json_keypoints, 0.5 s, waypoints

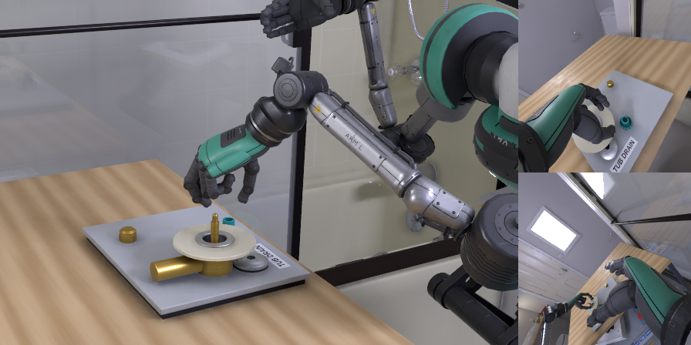R 344 -364 326, 50 86 -13, 85 -51 -11, 96, tips 15 -12 123, 21 106 124, 4 106 125, -13 107 122, -28 104 102. L 580 -61 117, -13 -29 -95, -95 32 3, 38, tips 15 -20 124, 24 -73 125, 7 -73 125, -10 -40 66, -22 -39 59. Camera 968 1064 588, -34 -87 -34, -94 35 4
{"right": {"points": [284.2, -466.8, 342.5, 294.4, -334.3, 332.9, 393.3, -393.6, 320.1], "thumb": [14.9, -12.0, 123.1], "index": [21.1, 105.6, 124.2], "middle": [3.9, 106.3, 125.3], "ring": [-12.6, 106.7, 121.6], "little": [-28.1, 104.4, 102.2]}, "left": {"points": [596.0, -26.5, 230.4, 552.9, -51.4, 117.4, 607.7, -70.2, 115.6], "thumb": [15.0, -20.1, 124.2], "index": [23.9, -73.1, 125.2], "middle": [6.6, -73.2, 125.1], "ring": [-9.6, -40.2, 66.2], "little": [-21.5, -38.5, 59.2]}}

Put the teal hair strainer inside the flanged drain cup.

{"right": {"points": [284.0, -467.4, 342.0, 294.2, -334.8, 332.4, 393.1, -394.1, 319.6]}, "left": {"points": [598.9, -29.1, 226.1, 548.3, -55.3, 116.5, 597.5, -86.3, 116.7], "thumb": [15.1, -20.4, 124.2], "index": [23.8, -73.3, 125.2], "middle": [6.5, -72.9, 125.1], "ring": [-9.6, -40.2, 65.9], "little": [-21.3, -38.6, 59.3]}}
